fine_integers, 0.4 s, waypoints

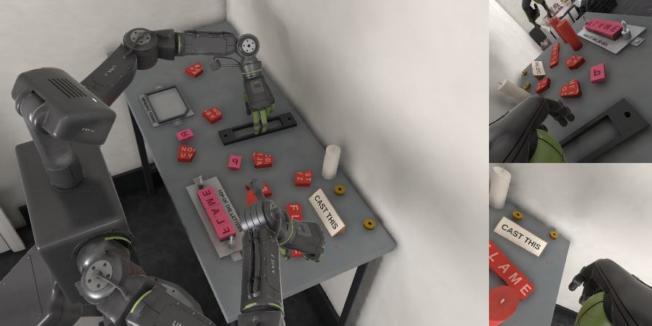R 442 -240 110, 1 -1 -100, 98 -18 1, 33, tips 15 13 124, 15 80 125, 6 43 74, -10 40 66, -22 39 60. L 554 246 43, 0 0 -100, 7 100 0, 68, tips 15 -5 125, 24 -88 126, 6 -88 125, -10 -40 66, -21 -39 60. Base. Camera 78 -719 1116, 27 59 -76, 91 -42 0
44162,-23985,11040,24024,20114,25,3337,1474,1324,12411,1534,7983,12519,613,4338,7408,-1002,4047,6618,-2159,3946,5958,55366,24582,4297,-1085,-31390,-3,6755,1490,-550,12452,2367,-8814,12568,643,-8795,12519,-988,-4040,6618,-2130,-3908,5964,0,0,0

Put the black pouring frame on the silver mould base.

44192,-23938,11097,24026,20109,27,3363,1483,1332,12413,1536,8001,12521,614,4348,7370,-1004,4049,6634,-2087,3956,5903,55466,24489,3370,-1092,-31413,-121,6804,1502,-516,12451,2364,-8834,12567,642,-8754,12514,-992,-3997,6594,-2063,-3863,5969,-6,5,1
